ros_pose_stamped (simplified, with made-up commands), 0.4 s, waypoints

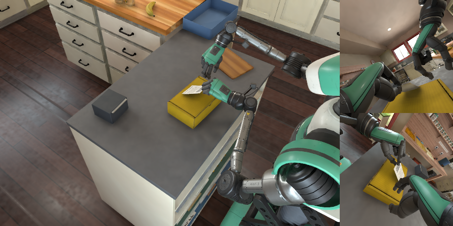R 565 -209 985, 5 -3 -100, 14 99 -2, 38, tips 15 21 124, 24 74 126, 6 73 125, -10 40 66, -21 39 60. L 533 -85 1005, 80 -3 -60, -60 -13 -79, 0, tips 15 -34 123, 18 -44 123, 7 -45 63, -10 -43 56, -22 -42 51. Base. Camera 125 715 1871, 39 -52 -76, -81 -59 0
right_pose: {position: {x: 0.5646, y: -0.2085, z: 0.9845}, orientation: {x: 0.069, y: 0.997, z: -0.013, w: 0.028}}
right_gripper: {position: 0.0376}
right_thumb: {thumb_x: 0.0152, thumb_y: 0.0208, thumb_z: 0.1239}
right_index: {index_x: 0.0240, index_y: 0.0736, index_z: 0.1256}
right_middle: {middle_x: 0.0060, middle_y: 0.0733, middle_z: 0.1251}
right_ring: {ring_x: -0.0098, ring_y: 0.0401, ring_z: 0.0663}
right_little: {little_x: -0.0214, little_y: 0.0390, little_z: 0.0599}
left_pose: {position: {x: 0.5329, y: -0.0849, z: 1.0051}, orientation: {x: -0.666, y: 0.598, z: -0.344, w: 0.283}}
left_gripper: {position: 0.0000}
left_thumb: {thumb_x: 0.0151, thumb_y: -0.0342, thumb_z: 0.1232}
left_index: {index_x: 0.0179, index_y: -0.0439, index_z: 0.1231}
left_middle: {middle_x: 0.0066, middle_y: -0.0450, middle_z: 0.0630}
left_ring: {ring_x: -0.0102, ring_y: -0.0429, ring_z: 0.0562}
left_little: {little_x: -0.0220, little_y: -0.0418, little_z: 0.0512}
base: {forward: 0.0000, left: 0.0000, turn_left: 0.000}

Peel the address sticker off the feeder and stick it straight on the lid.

right_pose: {position: {x: 0.5646, y: -0.2083, z: 0.9843}, orientation: {x: 0.069, y: 0.997, z: -0.013, w: 0.028}}
right_gripper: {position: 0.0377}
right_thumb: {thumb_x: 0.0153, thumb_y: 0.0207, thumb_z: 0.1239}
right_index: {index_x: 0.0240, index_y: 0.0735, index_z: 0.1256}
right_middle: {middle_x: 0.0060, middle_y: 0.0733, middle_z: 0.1250}
right_little: {little_x: -0.0212, little_y: 0.0390, little_z: 0.0599}
left_pose: {position: {x: 0.5252, y: -0.0846, z: 0.9824}, orientation: {x: -0.663, y: 0.594, z: -0.352, w: 0.289}}
left_thumb: {thumb_x: 0.0180, thumb_y: -0.0491, thumb_z: 0.1182}
left_index: {index_x: 0.0210, index_y: -0.0300, index_z: 0.1157}
left_middle: {middle_x: 0.0066, middle_y: -0.0451, middle_z: 0.0630}
left_ring: {ring_x: -0.0103, ring_y: -0.0431, ring_z: 0.0560}
left_little: {little_x: -0.0213, little_y: -0.0414, little_z: 0.0512}
base: {forward: 0.0001, left: 0.0000, turn_left: 0.000}
